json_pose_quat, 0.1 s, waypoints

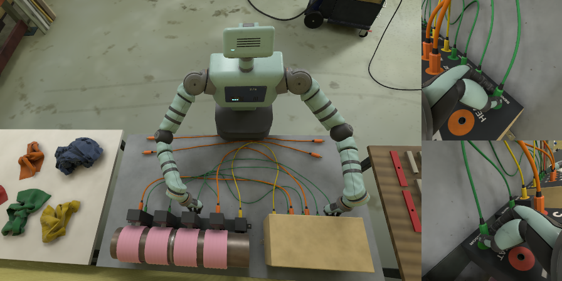R 591 -236 908, 47 -20 -86, -7 96 -26, 1, tips 20 29 104, 14 48 106, 5 38 53. L 584 407 907, 44 34 -84, 2 92 38, 2, tips 13 -30 104, 13 -50 105, 6 -37 53. Base. Camera 767 -37 2059, -44 -11 -89, -6 99 -9
{"right": {"position": [0.591, -0.236, 0.908], "rotation": [0.234, -0.068, 0.962, -0.121], "gripper": 0.001, "thumb": [0.020, 0.029, 0.104], "index": [0.014, 0.048, 0.106], "middle": [0.005, 0.038, 0.053]}, "left": {"position": [0.584, 0.407, 0.907], "rotation": [0.218, 0.051, 0.957, 0.187], "gripper": 0.002, "thumb": [0.013, -0.030, 0.104], "index": [0.013, -0.050, 0.105], "middle": [0.006, -0.037, 0.053]}, "base": [0.000, 0.000, 0.000]}

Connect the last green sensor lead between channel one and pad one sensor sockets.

{"right": {"position": [0.598, -0.238, 0.908], "rotation": [0.233, -0.100, 0.954, -0.161], "gripper": 0.000, "thumb": [0.015, 0.055, 0.092], "index": [0.019, 0.019, 0.090]}, "left": {"position": [0.587, 0.407, 0.906], "rotation": [0.218, 0.052, 0.956, 0.192], "thumb": [0.013, -0.029, 0.104], "index": [0.013, -0.051, 0.105]}}
